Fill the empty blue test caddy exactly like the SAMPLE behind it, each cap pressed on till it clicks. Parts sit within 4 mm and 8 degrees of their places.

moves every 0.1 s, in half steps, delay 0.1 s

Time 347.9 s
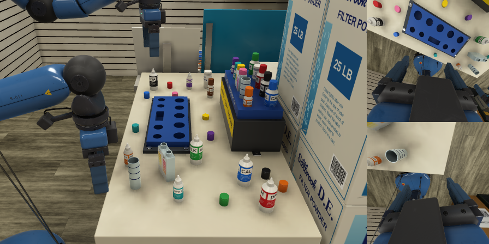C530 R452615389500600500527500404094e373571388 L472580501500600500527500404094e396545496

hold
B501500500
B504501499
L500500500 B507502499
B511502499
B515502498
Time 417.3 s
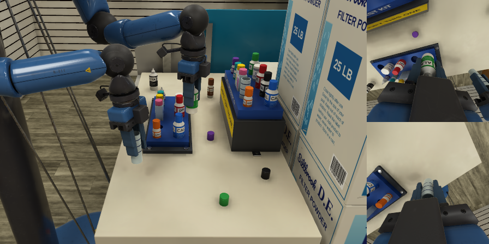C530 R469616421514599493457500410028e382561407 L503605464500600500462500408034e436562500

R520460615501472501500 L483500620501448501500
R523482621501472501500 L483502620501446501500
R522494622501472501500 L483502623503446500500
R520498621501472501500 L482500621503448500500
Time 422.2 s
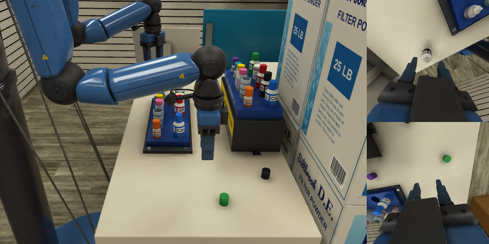C530 R516621410502600501500501400042e437570414 L467615567501600499430500428054e403571522

R538554434499500501500
R525536458
R510518480497500500500
R503504494
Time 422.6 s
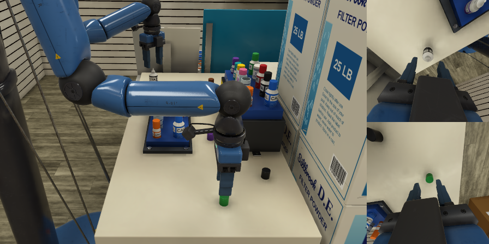C530 R523632397500600501500501400042e444569411 L467616567501600500430500429054e403571522

hold
hold
hold
R500502500
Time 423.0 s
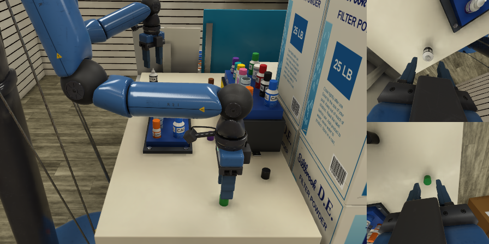C530 R523632397500600500500500400042e445569411 L467616567501600500430500429054e403571522

L500500500
hold
hold
L500502500
hold
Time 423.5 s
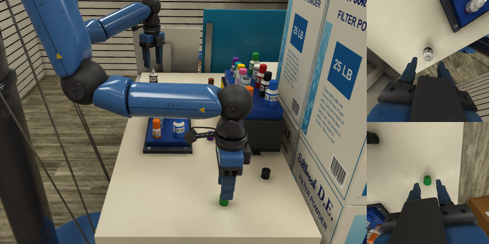C530 R523632397500600500500500400042e444569411 L467616567501600500430500429054e403571522

L500500500
hold
hold
R500506500 L500508500
R499518501 L499520501
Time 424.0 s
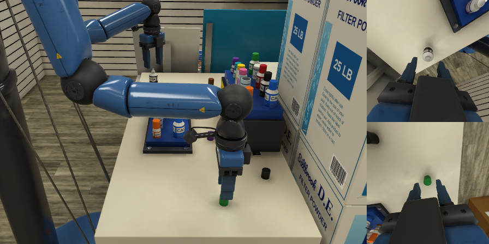C530 R523633397500600500500500400042e444569411 L467617567501600500430500429054e403571522

R499532501 L497544500
R499540501 L499562499501500501500
R501532501 L499568499
R501518501 L500560500
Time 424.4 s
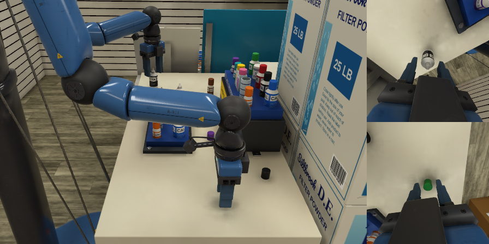C530 R523640397500600500500500400042e445569411 L467629567500600500430500429054e402571521

R500506500 L499538501
R499502499500500500460 L499518501500500500460
R499500499500500500460 L500506500500500500460
R500498500500500500460 L500502500500500500460
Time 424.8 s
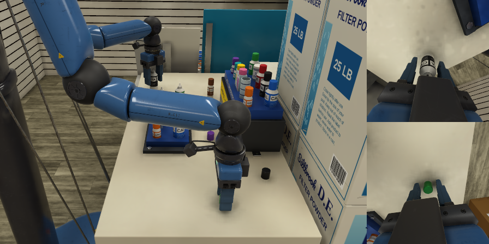C530 R523641397500600500500500400042e446568411 L467635567500600500430500429054e402571521

hold
L500498500500500500460
L500498500500500500465
R499500501500500500471
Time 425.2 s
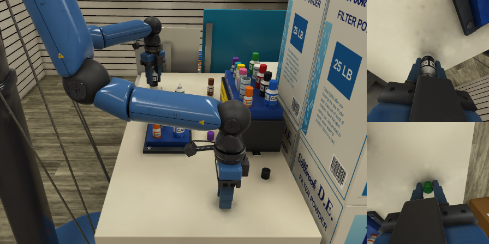C530 R523641397500600500500500400022e446568411 L467635567499600500430500429034e402571521

hold
R499498499 L500498500
R499490499 L499488499500496500500
R499478501 L499472499500488500500
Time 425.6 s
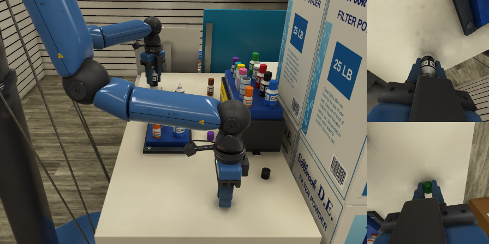C530 R523641397500600500500500400022e445568411 L467634567499600500430500429034e402571521

R496452513 L499450499500470500500
R494424530 L499434499500452500500
R486408560 L497444500500438500500
R479408589 L496466499500432500500
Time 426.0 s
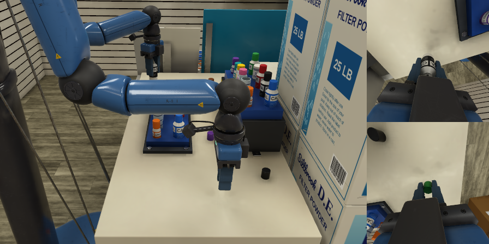C530 R521625404500600500500500400022e442569413 L467622567500600500459500409034e402571521

R475422607 L496484499500436500500
R473442616 L497496500500448500500
R473468619 L499500501500468500500
R473488619 L500500500500484500500
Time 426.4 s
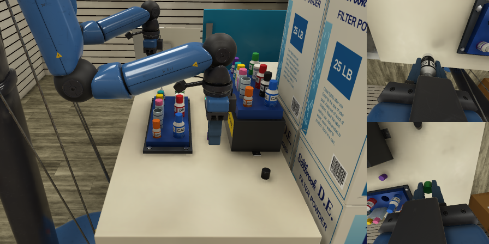C530 R516612429500600499500499400022e438570417 L466620567500600500496500400034e401571521

R473498619
R473500619
R475500620
R475500620
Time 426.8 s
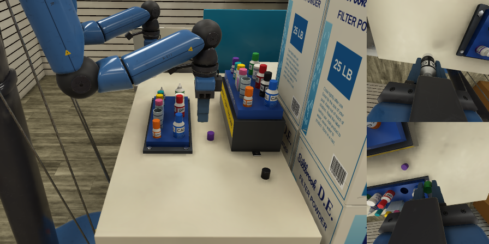C530 R511612452500600499500499400022e438570421 L466620567500600500499500400034e401571521

R473500619
R473500622
R473500622
R475500620501498499500
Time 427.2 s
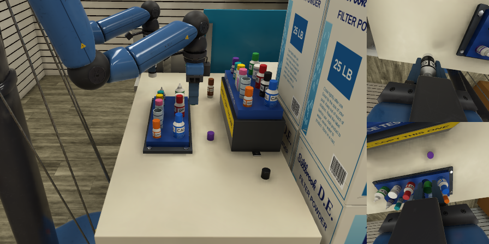C530 R504612482500600499500499400022e444567432 L466620567500600500499500400034e401571521

R473500619
R472500620
R473498619
R476498613
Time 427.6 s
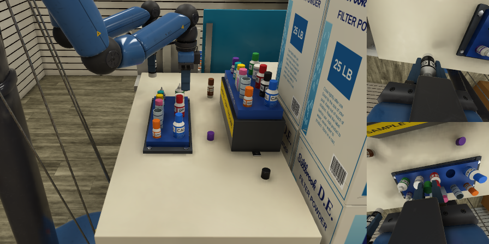C530 R498612508501600499501499400022e448562446 L466620567500600500499500400034e401571521

R479500597
R482500576
R490504547
R495506520 L499498499
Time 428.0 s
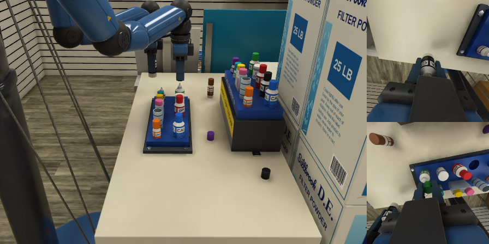C530 R495612525501600499501499400022e451556458 L466620567500600500499500400034e401571521

R497504506
hold
R500500500
hold
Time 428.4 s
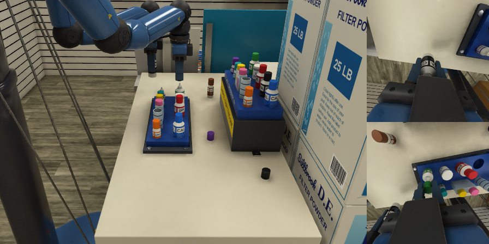C530 R495613525501600500501500400022e451556458 L466620567500600500499500400034e401571521

hold
hold
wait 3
R501500499
hold
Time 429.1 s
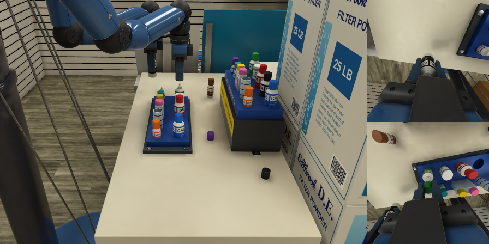C530 R495613525501600500501500400022e451555458 L466620567500600500499500400034e401571521

hold
hold
R501514499
R504530498
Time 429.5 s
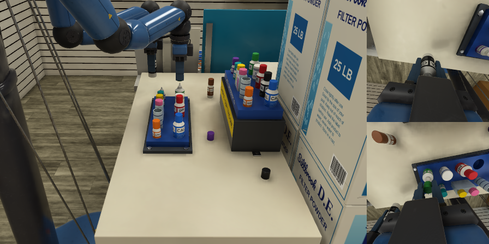C530 R495614525501600500501500400022e451555458 L466620567500600500499500400034e401571521

R504532498
R500526500
R500528500
R499532499
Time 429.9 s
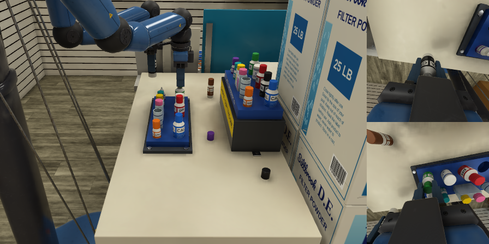C530 R495620525500600500501500400022e451555459 L466620567500600500499500400034e401571521

R500522500
R497516497
R500500497
R501486499
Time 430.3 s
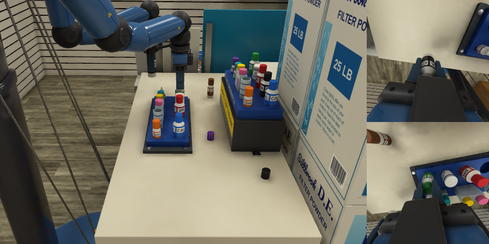C530 R495621525501600500501500400022e452555459 L466620566500600500499500400034e401571521

R500484500
R499488499
hold
hold
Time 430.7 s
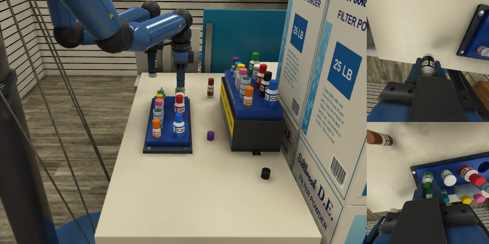C530 R496619525501600500501500400022e451555458 L466620567500600500499500400034e401571521

hold
hold
R500508500
R499514499499500501510
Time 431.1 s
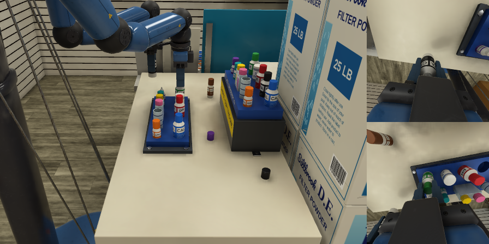C530 R496619525501600500501500400022e451555458 L466620567500600500499500400034e401571521

R499510499500500500509
hold
hold
hold
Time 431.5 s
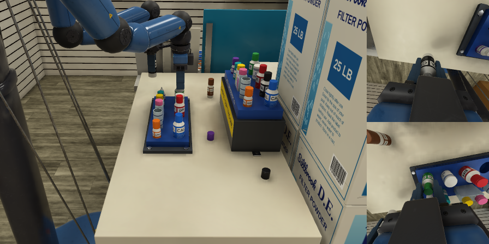C530 R495621525501600500501500400032e451555458 L466620567500600500499500400034e401571521

hold
R500498500
R500490500
R500476500 L500498497
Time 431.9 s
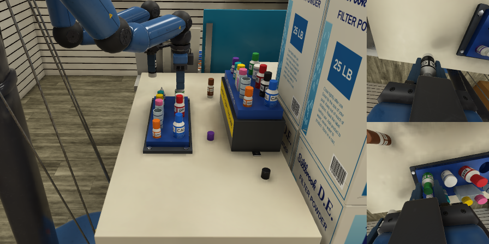C530 R495620525501600500501500400031e451555458 L466620567500600500499500400034e401571521

R500446500 L502488491
R500420497 L506472481
R508406488 L516448452
R516402474500500500511 L526432421499500499500
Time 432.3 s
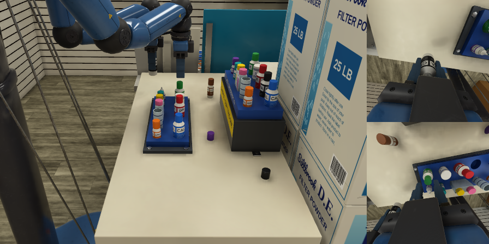C530 R496607525501600500501500400031e451555458 L467616563500600501499501400034e401571521

R531404448506500497500 L535442399500500497500
R550414421511502491500 L540464385500500494500
R560440404514502488500 L541482378
R564466396512500487500 L539492376497500497500
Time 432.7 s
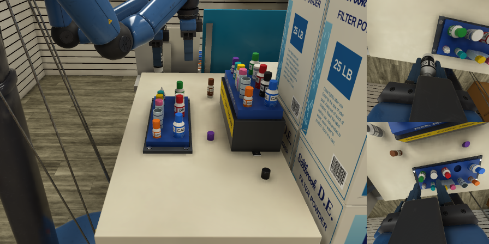C530 R504587512506600507500507400042e453558452 L475605541502600501499501400034e400571520

R564486394505500488500 L541498378
R566496392500500492500 L542500379
R566502392497500494500 L541500380496500502500
R564502391497502494500 L541500380
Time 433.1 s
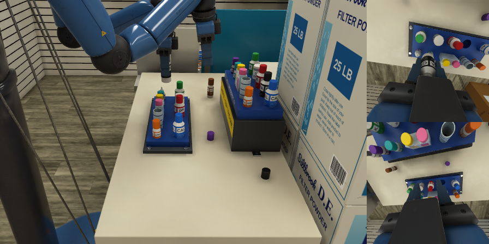C530 R520585485513599510501510401042e454563437 L485605510502600500499500400034e408571520

R563500389496502496500 L539500379497500503500
R563500389494500497500 L537500382499500504500
R563500389493500499500 L532504399
R561500391493502499500 L526514424
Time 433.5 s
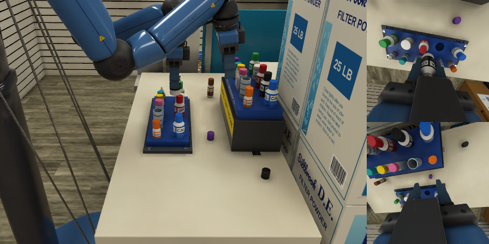C530 R534585460515599507501507400042e459563430 L493605486500600500499500400034e421569513

R560502392492502503500 L516538452
R559510394492500509500 L506562478
R554534395492500517500 L503568494
R550560400494500524500 L501562499
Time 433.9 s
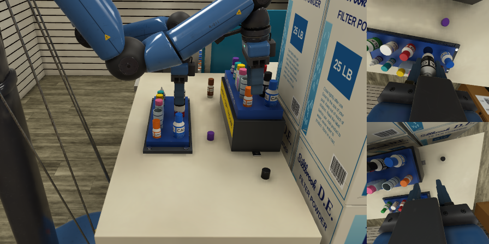C530 R547589436507600502500502400042e469559423 L495617479500600500499500400034e423568511

R543578417495500517500 L500542500
R532588438 L500520500
R517592464 L500506500
R505590486
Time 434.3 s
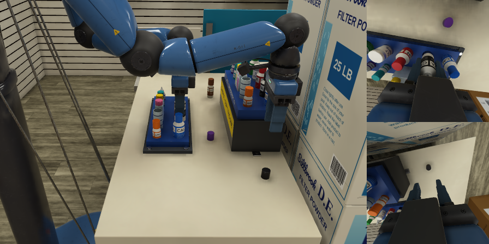C530 R554605422499600500500500400042e475555418 L495623479500600500499500400034e422569511

R500590497
R499590504
R499578504
R500562503
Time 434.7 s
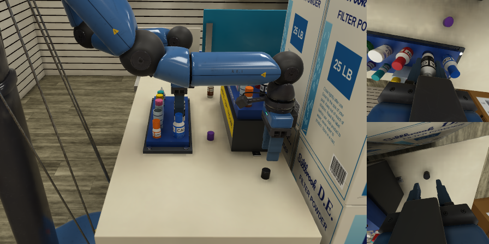C530 R554627422499600500500500400042e476554418 L495623479500600500499500400034e422569511

R500538500
R499518501
hold
R499500501
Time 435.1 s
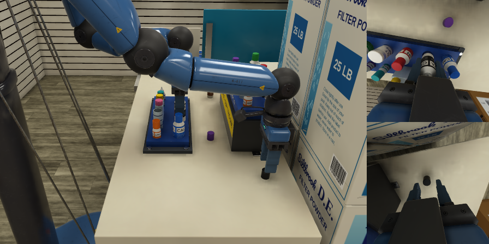C530 R554632422500600500500500400042e477554418 L495623479500600500499500400034e422569511

hold
hold
R499508501 L497512500
R499518501 L494526500
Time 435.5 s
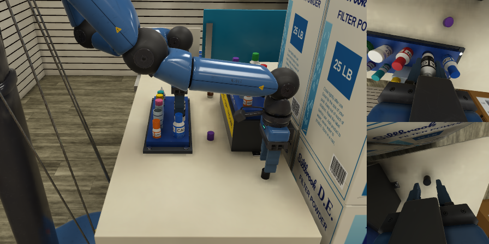C530 R554633422500600500500500400042e477554418 L495624479500600500499500400034e422569512

R499530504 L496528502
R499538504 L499526501
R500530503 L500526500
R500518500 L499524499
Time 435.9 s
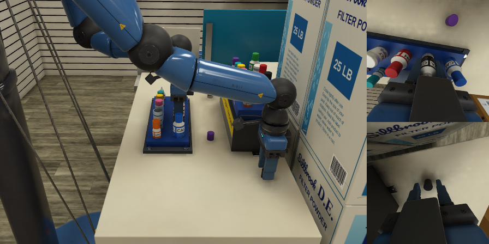C530 R554640423499600500500500400042e480551418 L495631479500600500499500400034e421569512

L499518499
R500500500501500499460 L500514500500500500510
R500498500501500499460 L500506500500500500509
R499500499500500500460
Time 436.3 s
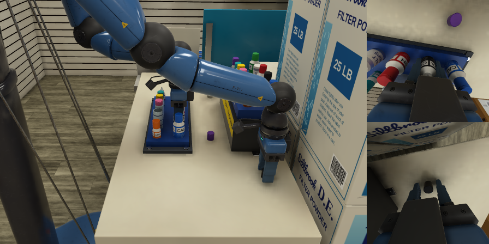C530 R554641422500600500500500400035e480551418 L495634479500600500499500400034e422569512

R500500500500500500465
hold
hold
R497498500
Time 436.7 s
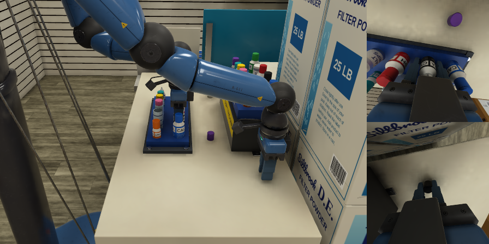C530 R554641422500600500500500400022e480551418 L495634479500600500499500400043e422569512

R492492500 L499490501
R483482504 L497478500
R465464509 L499462499
R451446512 L500446500
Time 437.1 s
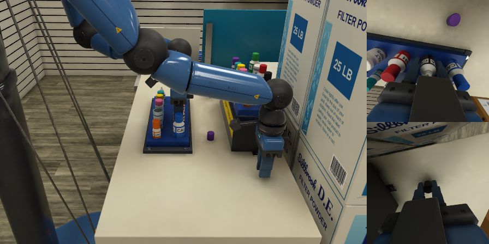C530 R550637423500600500500500400022e473557418 L495629479500600500499500400043e421569512

R443438513 L500438500
R441432514 L500436500
R450438514 L506444497
R469460507 L521466492501506501500
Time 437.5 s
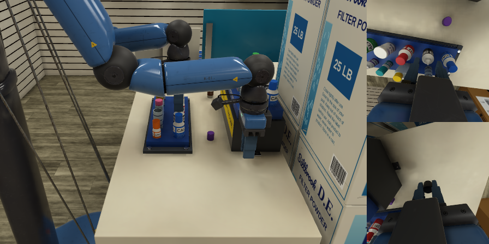C530 R538622426501600500500500400022e458564418 L495616479501600499499499400043e422568511

R490482502 L542490484501512501500
R500496500 L570510474500518500500
L588528469500522500500
L586550467500524500500
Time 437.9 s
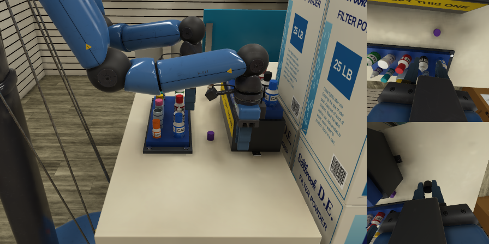C530 R537620427500600500500500400022e457565418 L509617474500600500486500401043e436563506

L572564474500522500500
L546560485500514500500
L524546492500506497500
L508528497
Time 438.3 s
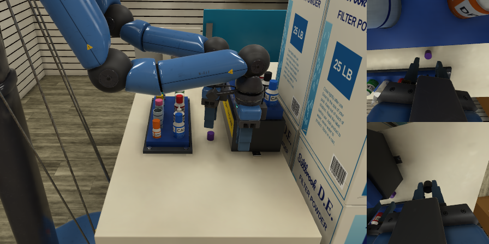C530 R537620426500600500500500400022e457565418 L520630470499600501475500403043e448555500

L501514499
hold
hold
L499508501
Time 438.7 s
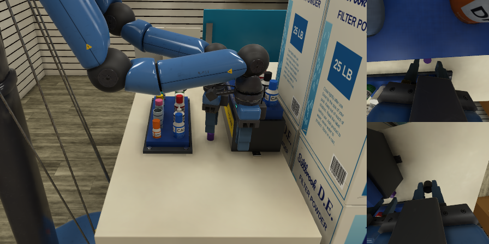C530 R537620427500600500500500400022e457565418 L520632469500600500475500403043e449555500

L499520501
L499532501
L499540501
L500532500
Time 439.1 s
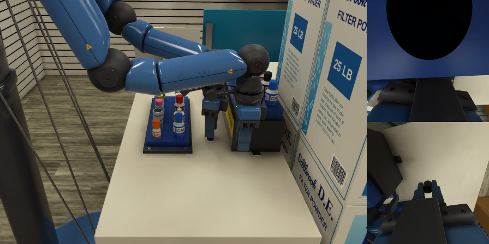C530 R537620427500600500500500400022e457565418 L520639470500600500475500403043e451554499

L500518500500502500460
L500508500500502500460
L500500500499500499460
hold
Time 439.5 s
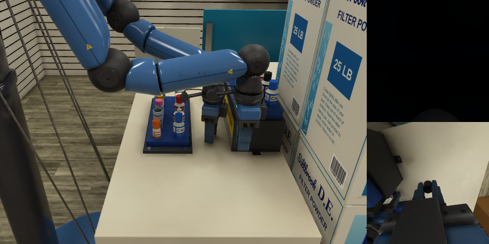C530 R537620427500600500500500400022e457565418 L520641470500600500474500403043e452553499

hold
hold
hold
hold
